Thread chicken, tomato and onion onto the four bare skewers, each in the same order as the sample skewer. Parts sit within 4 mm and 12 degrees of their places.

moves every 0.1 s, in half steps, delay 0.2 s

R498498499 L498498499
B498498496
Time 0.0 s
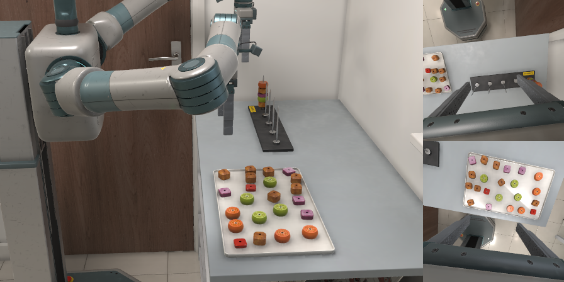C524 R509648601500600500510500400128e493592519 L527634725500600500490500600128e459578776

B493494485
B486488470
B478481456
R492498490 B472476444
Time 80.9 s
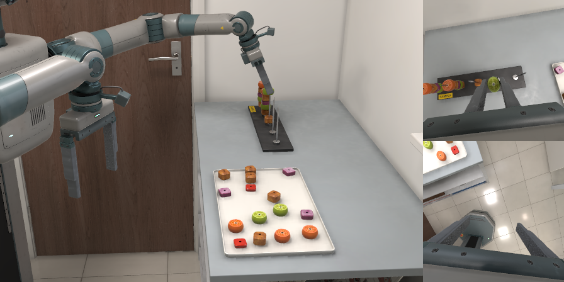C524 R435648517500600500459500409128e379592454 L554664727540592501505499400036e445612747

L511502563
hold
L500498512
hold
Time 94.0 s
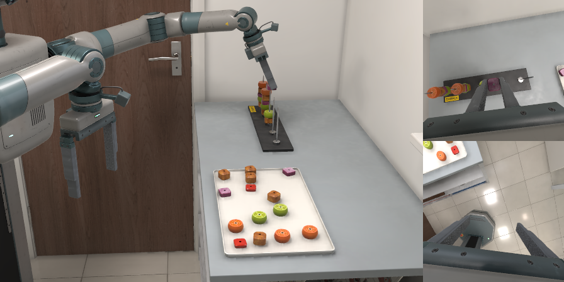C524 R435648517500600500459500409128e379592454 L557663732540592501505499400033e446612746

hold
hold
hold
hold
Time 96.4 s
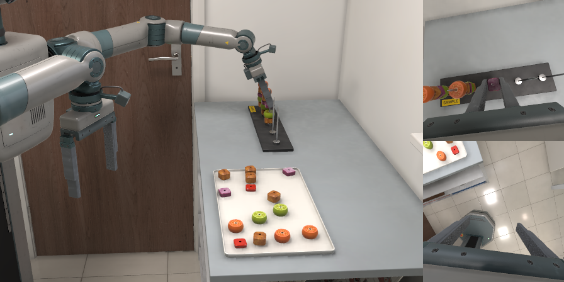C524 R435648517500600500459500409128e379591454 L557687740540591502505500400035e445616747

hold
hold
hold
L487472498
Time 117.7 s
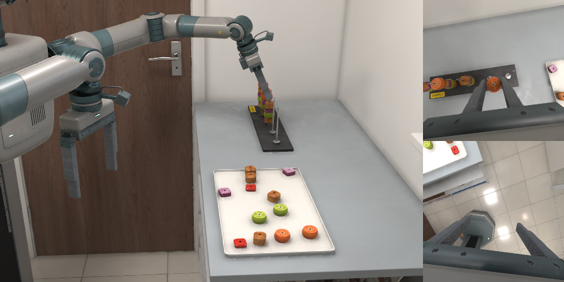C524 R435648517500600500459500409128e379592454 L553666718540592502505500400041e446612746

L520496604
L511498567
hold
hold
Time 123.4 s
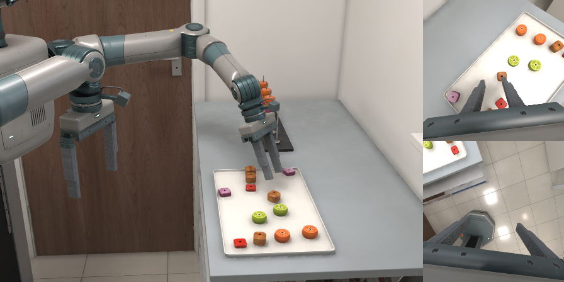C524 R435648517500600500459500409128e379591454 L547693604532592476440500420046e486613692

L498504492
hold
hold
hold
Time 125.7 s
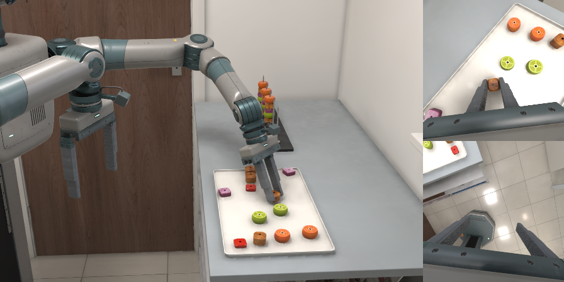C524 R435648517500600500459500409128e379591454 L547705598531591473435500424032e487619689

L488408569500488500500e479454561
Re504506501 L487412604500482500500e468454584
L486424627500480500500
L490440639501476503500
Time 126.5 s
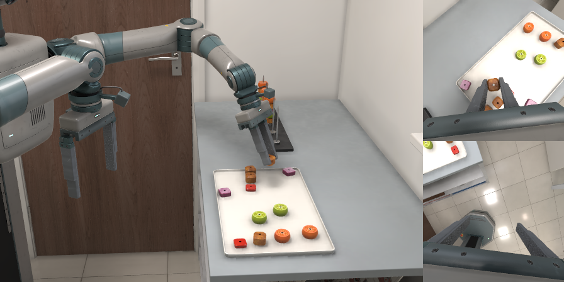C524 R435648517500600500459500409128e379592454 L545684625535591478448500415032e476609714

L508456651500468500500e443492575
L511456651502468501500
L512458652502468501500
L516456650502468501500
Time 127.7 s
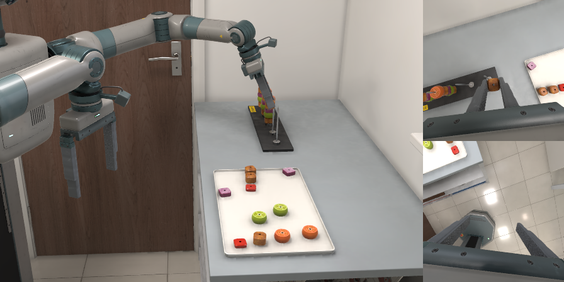C524 R435648517500600500459500409128e379592454 L553666696540591497494500400032e452610741

L522498601501486498500
L514502562
hold
hold
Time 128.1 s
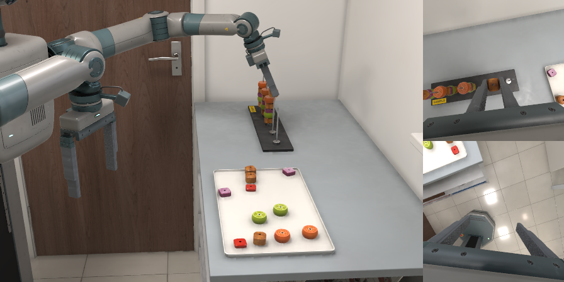C524 R435648518500600500459500409128e379592454 L558664715541591501504499400032e450610743

L498496503
hold
hold
L497504501
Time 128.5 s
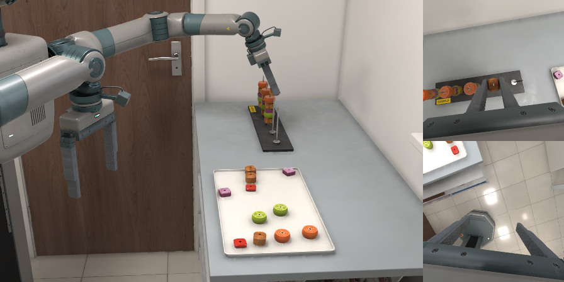C524 R435648517500600500459500409128e379592454 L559665718541591502505500400032e450610743

L498512499
L498524499
L498536499
L498560499
L496584499
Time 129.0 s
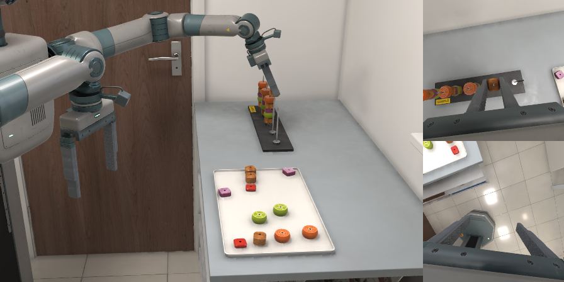C524 R435648517500600500459500409128e379592454 L559667718541591502505500400032e450611743

L496604499
L496612499
L496614499
L497610498
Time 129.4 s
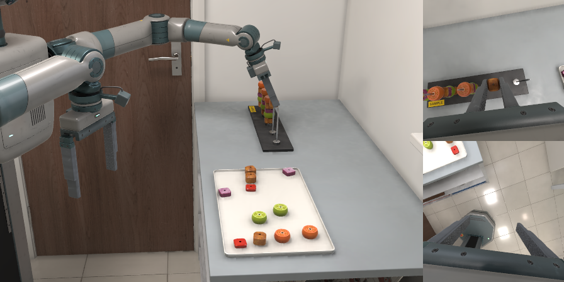C524 R435648517500600500459500409128e379592454 L559680718541591502505500400032e450614743

Re502500501 L497590498e517512485
L497566501500500500514
L497534501
L496514499
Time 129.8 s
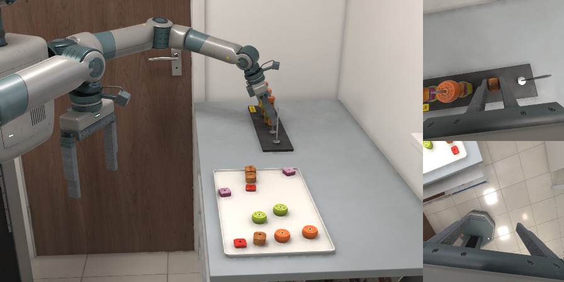C524 R435648517500600500459500409128e379592454 L559697718541591502505500400032e452617742

hold
hold
L498498499
hold
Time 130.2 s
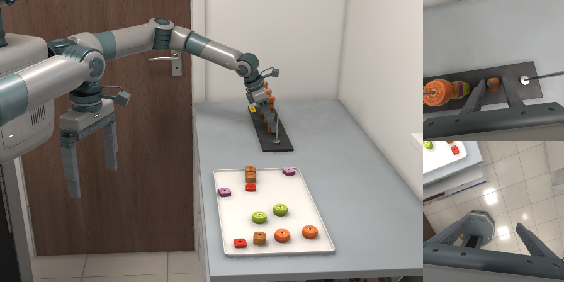C524 R435648517500600500459500409128e379592454 L559701718541591502505500400046e452617741

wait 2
L489470498
L479442496
L463408483
L451394465
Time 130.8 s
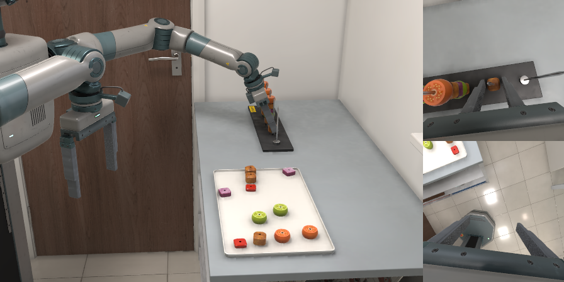C524 R435648517500600500459500409128e379592454 L558698718541591502505500400046e451616742

L449400433
L450420402
L458448374
L468468359
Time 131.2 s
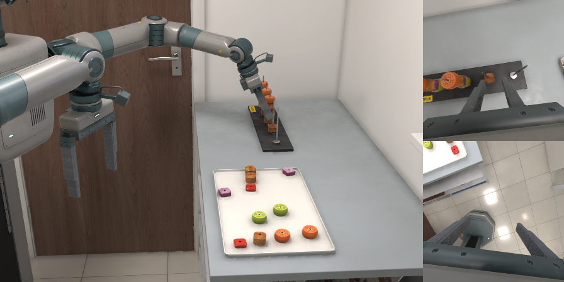C524 R435648518500600500459500409128e379592454 L551683710541591502505500400046e447615746

L475486352e558478452
L479494350
L483498348
L485504349
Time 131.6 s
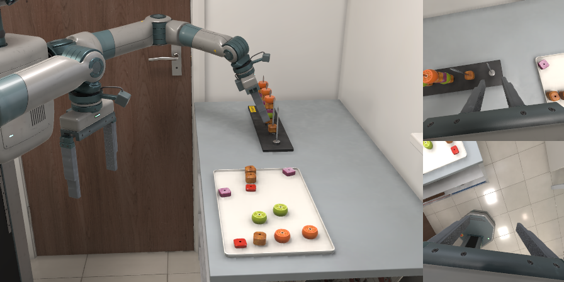C524 R435648517500600500459500409128e379592454 L547680688541591503505500400046e454612740

L489506346
L490510348500500500511e579484409
L493510347e579486401
L493512347e578486393
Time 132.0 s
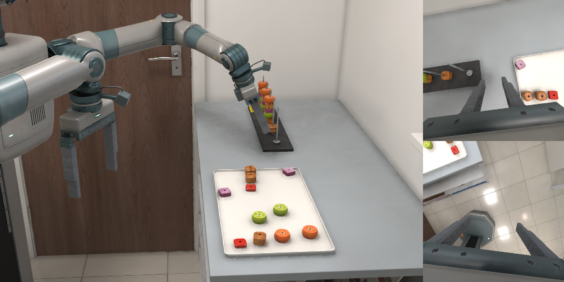C524 R435648517500600500459500409128e379592454 L546681664541591503506500400057e465610729

L498512347e575490386
L499514349e570496383
L502514348e566496374
L502514348
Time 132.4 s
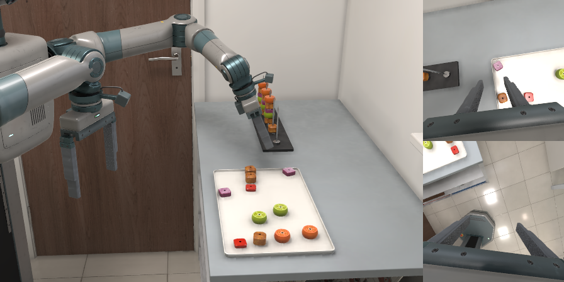C524 R435648517500600500459500409128e379592454 L546683641541591503506501400057e477608712

L504516349
L505518350
L508522350
L510524351498500499500e535518356
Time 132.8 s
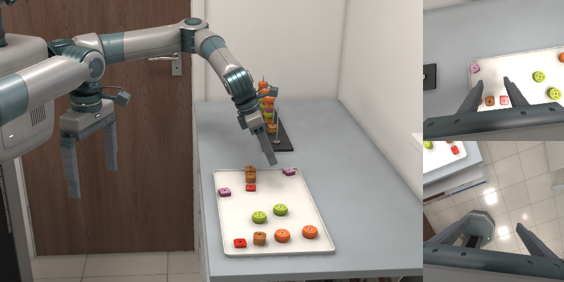C524 R435648517500600500459500409128e379592454 L547686620540591503506501400057e484608697

L511530352e527520353
L513532357e520526353
L508536378e512526373
L505536405e506530396
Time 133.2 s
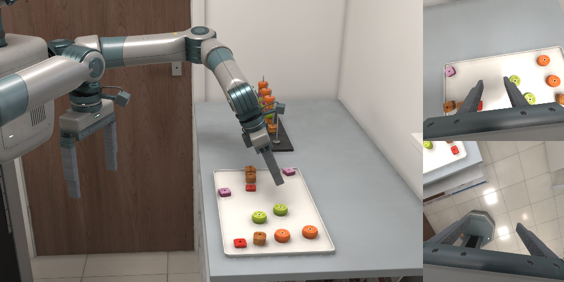C524 R435648517500600500459500409128e379592454 L549691594540592503506500400057e491611670

L502524442
hold
hold
hold
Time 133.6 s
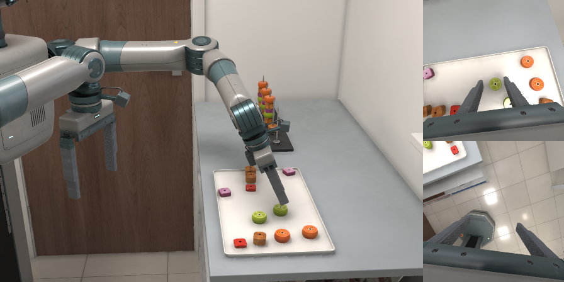C524 R435648517500600500459500409128e379592454 L550696582540591503506501400057e492614657

hold
L499500502
hold
hold
L499498504
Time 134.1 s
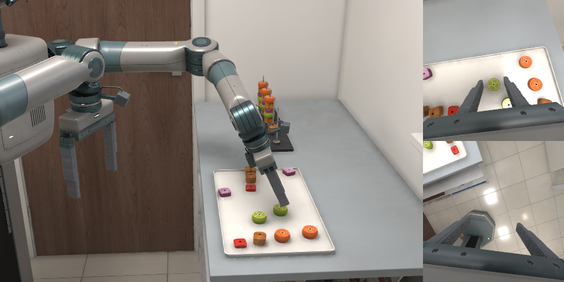C524 R435648517500600500459500409128e379592454 L550696582541591502506500400057e492614657

L498498506
hold
hold
L499498502
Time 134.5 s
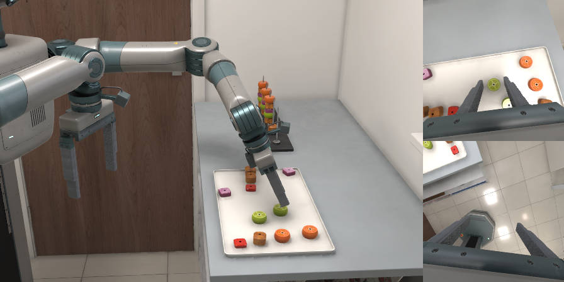C524 R435648517500600500459500409128e379592454 L550696582541591502506500400057e492614658

hold
hold
L497526501
L499550502500500500497
L499560502
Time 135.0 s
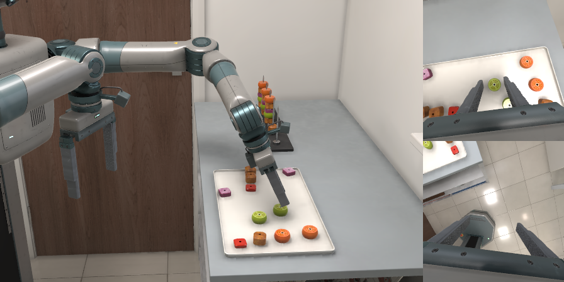C524 R435648517500600500459500409128e379592454 L550696582541591502506500400057e492614658

L499550502500500500497
L499530502
L496514502500500500497
hold
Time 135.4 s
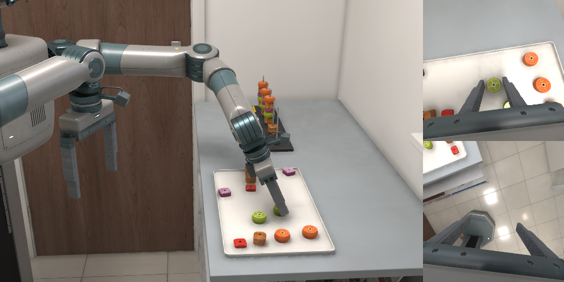C524 R435648517500600500459500409128e379592454 L551705582540591503506500400051e492619657

L497498501500500500497
hold
L497498501500500500497
L499498502
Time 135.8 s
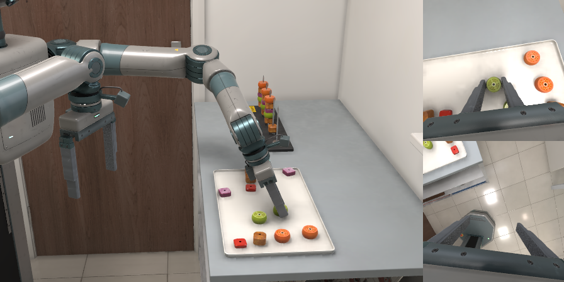C524 R435648517500600500459500409128e379592454 L550706582540591503506500400045e492620656

hold
L499498502498500499497
hold
hold
L497498501500500500500
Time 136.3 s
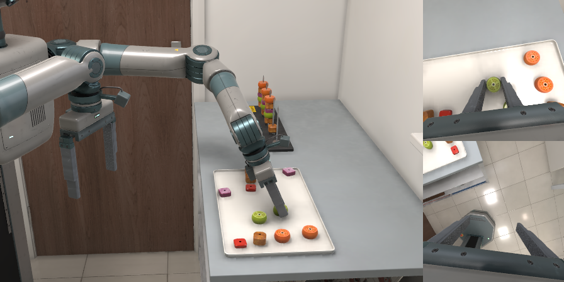C524 R435648517500600500459500409128e379592454 L550706582541591502506500400041e492620657

hold
L499498502500500500497
L499494502500500500496
L499474502500500500509
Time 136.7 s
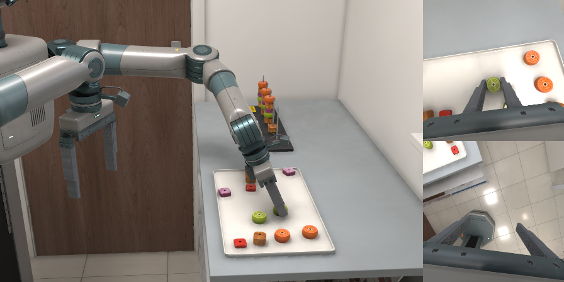C524 R435648517500600500459500409128e379592454 L550706582541591502506500400039e492620657

L497448508500500500497
L492424533500500500496
L487414568500500500509
L484418600500500500497e492452603
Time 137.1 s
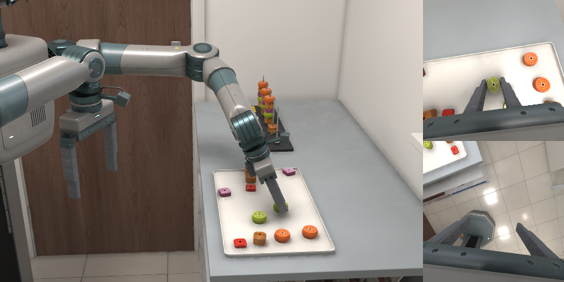C524 R435648517500600500459500409128e379592454 L550700583541591502506500400037e492617659

L485430622e486454620
L487442635
L490452639502500501496
L492458643502500501509
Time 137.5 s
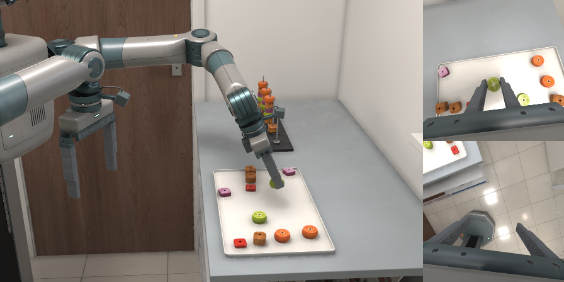C524 R435648517500600500459500409128e379592454 L548689597541591502506500400036e491611671

L495460643500500500497
L496460644500500500496
L499460643500500500509e451486614
L502462643502500501497
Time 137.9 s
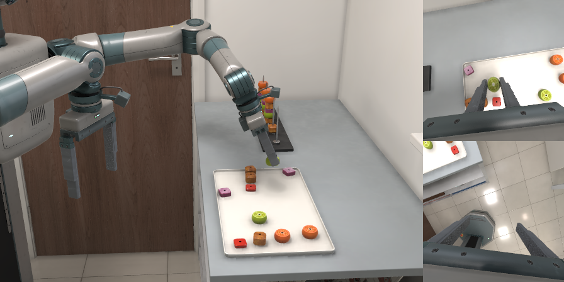C524 R435648517500600500459500409128e379592454 L547682622541591502505500400034e484607697

L504464644
L506464643501500503509
L508462644
L511464644500498500509
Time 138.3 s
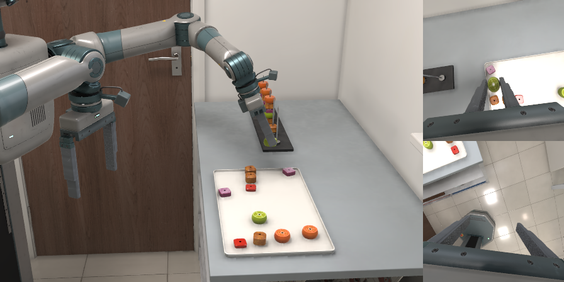C524 R435648517500600500459500409128e379592454 L548677644541591502505500400034e475606715

L511464644e440504580
L514464643e440502573
L514466643
L516466642
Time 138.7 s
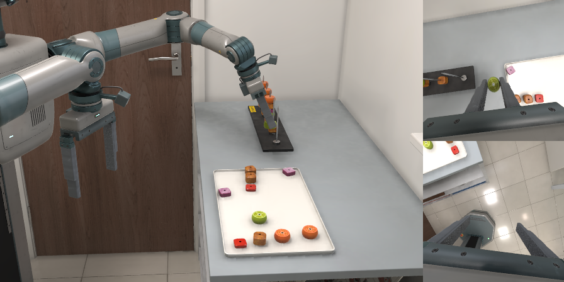C524 R435648517500600500459500409128e379592454 L550671667541591502506500400034e465607728

L519468642
L522468641
L521474643
L524478642
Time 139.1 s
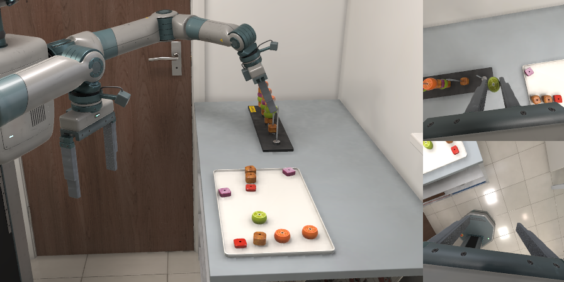C524 R435648518500600500459500409128e379592454 L553667689541591502506500400034e457608737

L523484640e472506525
L522492622e483502515
L517500598
L510502562
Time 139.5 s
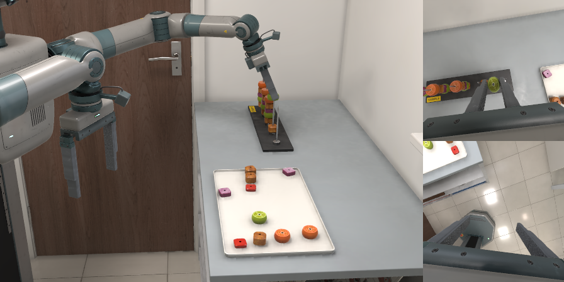C524 R435648517500600500459500409128e379592454 L557664708540592502506500400034e452610741

hold
hold
hold
hold
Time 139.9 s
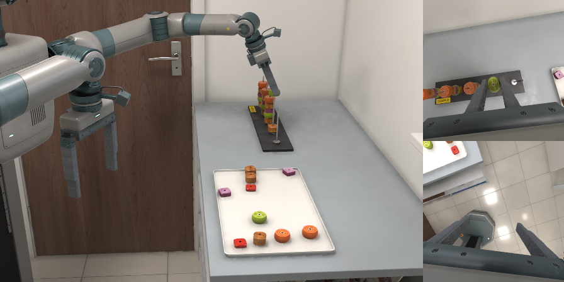C524 R435648517500600500459500409128e379592454 L559665718541591502506500400034e450610743

hold
hold
hold
L496496495
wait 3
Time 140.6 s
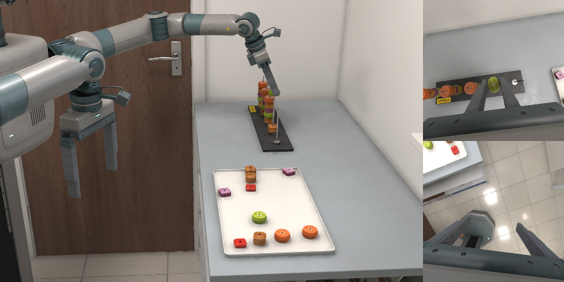C524 R435648517500600500459500409128e379592454 L558665718541591503506500400034e450610743

hold
L498502499
L498510499
L498522499
L497536498
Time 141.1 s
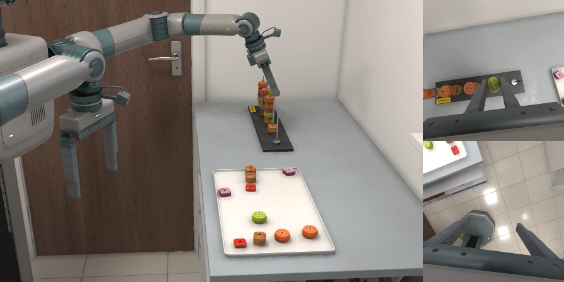C524 R435648517500600500459500409128e379592454 L559666718541591503506500400034e450610743

L497566498
L496594499
L497618498
L498624499
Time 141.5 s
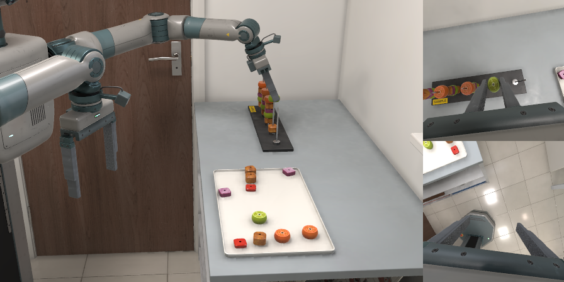C524 R435648518500600500459500409128e379592454 L558675718540591503506500400034e450612743

L498604499
L497574498500502500522
L496540499
L496516499
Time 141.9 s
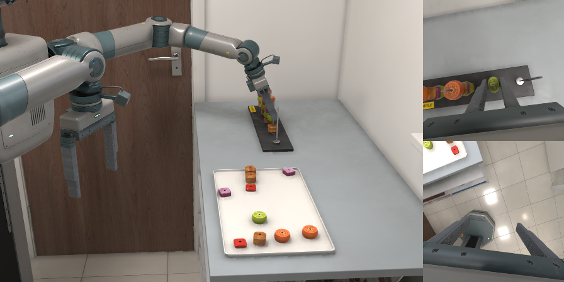C524 R435648518500600500459500409128e379592454 L559692718541591503506500400043e451616742

hold
hold
hold
L488472500
L476444493
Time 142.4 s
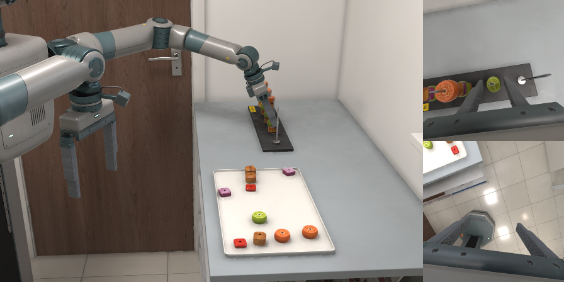C524 R435648517500600500459500409128e379592454 L558694718540591502505500400056e451616742

L454418475
L435412453
L427428418500498500500
L429450393e494488501
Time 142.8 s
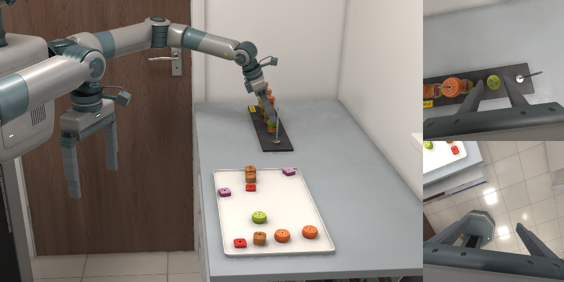C524 R435648518500600500459500409128e379592454 L555687716541591502505500400056e447615746

L434474371500496500500e516486487
L440490362499494502500e534484474
L442500356499492502500e549484463
L444504356499490502500e556482455
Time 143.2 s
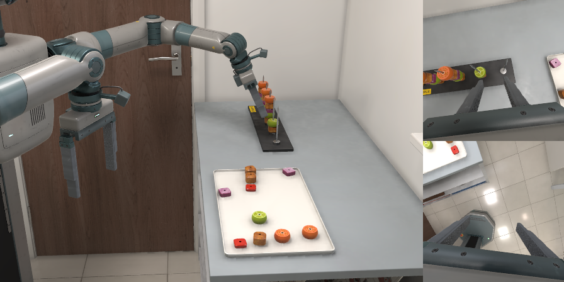C524 R435648517500600500459500409128e379592454 L544679700541591503507500400056e447614746

L444508356500490500500
L447512355500490500491
L447514355500490500500
L447516355499488502500
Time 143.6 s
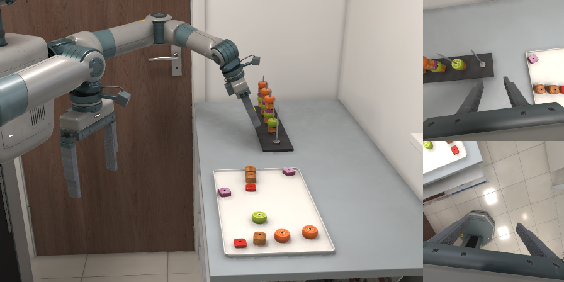C524 R435648517500600500459500409128e379592454 L536680678541591505512500401056e456611738

L449516356499488502500e582488408
L448518358499488502500e584486395
L446518357500488500500e583484385
L445522358500488500500
